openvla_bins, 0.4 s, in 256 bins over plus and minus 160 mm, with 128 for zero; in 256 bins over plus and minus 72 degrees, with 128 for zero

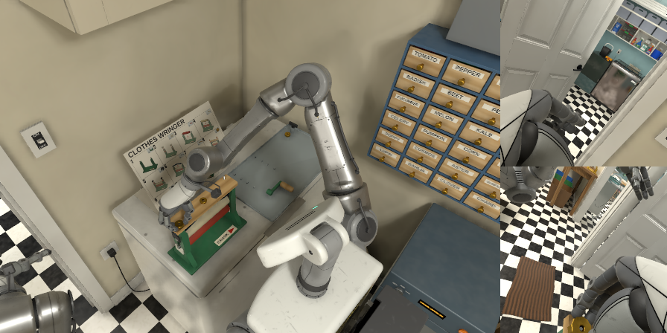R -212 172 1038, 0 69 72, -89 33 -31, 20, tips 16 33 134, 26 68 135, 7 70 136, -12 46 61. L -553 206 825, 0 -36 93, 100 -6 -3, 104, tips 9 10 133, 25 -112 135, 6 -113 135, -11 -113 131. Base. Camera 1124, 1 -68 -73

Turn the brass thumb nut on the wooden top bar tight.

128 128 128 128 113 112 55 128 122 129 128 130 128 128 133 129 129 128 129 128 128 128 128 128 128 255 128 128 128 128 128 128 128 128 128 128 128 128 128 128 128
